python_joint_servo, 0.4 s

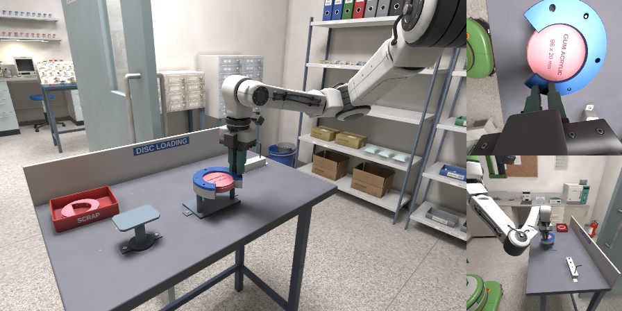R joints -133 -58 78 126 57 -100 -26, 722 104 119, 0 0 -100, 96 26 0, 16. Torso joints 567. Base. Camera 179 586 441, 71 -61 -36, -65 -76 2
arm.servo_j([-2.322, -1.008, 1.368, 2.204, 0.999, -1.746, -0.446])
arm.gripper.move(0.016)
torso.move(0.567)
base.move(0.000, 0.000, 0.000)

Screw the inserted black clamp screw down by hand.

arm.servo_j([-2.324, -1.014, 1.365, 2.198, 1.006, -1.738, -1.245])
torso.move(0.569)
